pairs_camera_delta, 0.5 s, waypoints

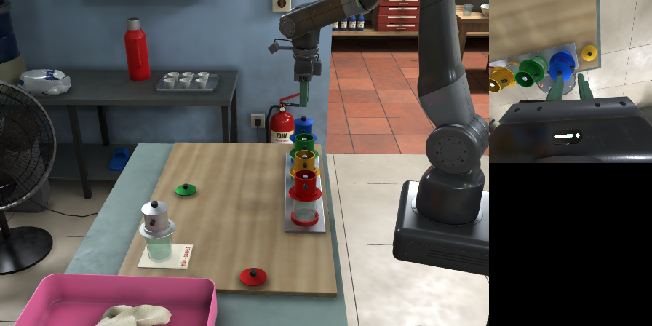R 166 -176 1493, 3 88 47, 19 -46 87, 28. Base. Camera 748, -2 -88 -47

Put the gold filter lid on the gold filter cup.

position x=+5 y=+37 z=+94 rotation rx=+0.3 ry=+18.7 rz=+10.0 grip=+10 | base forward=+0 left=+0 turn_left=+0.0
